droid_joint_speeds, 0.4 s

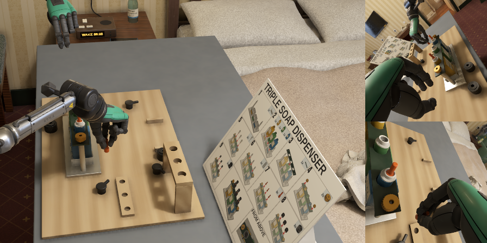R joints 127 53 -111 104 106 -49 -4, 556 -128 124, 1 0 -100, 64 77 0, 0, tips 15 38 125, 24 49 125, 6 54 126, -10 40 63, -21 39 57. L joints 122 83 -95 101 140 -73 -64, 472 281 202, 13 -27 -96, -16 94 -28, 20, tips 15 -29 125, 24 -64 125, 6 -64 126, -10 -40 66, -21 -39 59. Torso joints 171. Base. Camera 482 -1174 902, 20 80 -56, 98 -22 4

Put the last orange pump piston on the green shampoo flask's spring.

[0.25, -0.40, 0.10, 0.11, -0.03, -0.08, 0.61, 1.00, 0.000, 0.000, 0.000, 0.000, 0.000, 0.000, 0.000, 0.000, 0.000, 0.000, 0.000, 0.000, 0.000, 0.000, 0.000, 0.00, 0.00, 0.00, 0.00, 0.00, 0.00, 0.00, 0.79, 0.000, 0.000, 0.000, 0.000, 0.000, 0.000, 0.000, 0.000, 0.000, 0.000, 0.000, 0.000, 0.000, 0.000, 0.000, 0.001, 0.000, 0.000, 0.000]
